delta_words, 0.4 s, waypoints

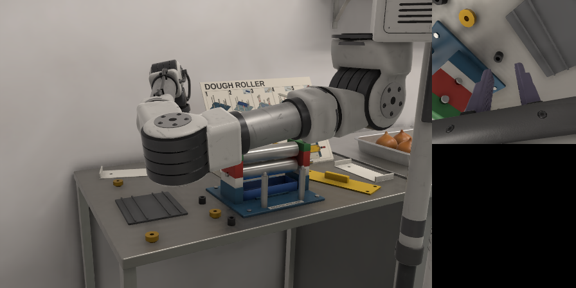R -65 303 945, 19 98 9, -98 19 2, 31. Base. Camera 400, 0 25 97, 100 0 0

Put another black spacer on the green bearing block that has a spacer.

R right 26 down 34 away 12 tipnear 1 cw 29 tipleft 11 B500500500
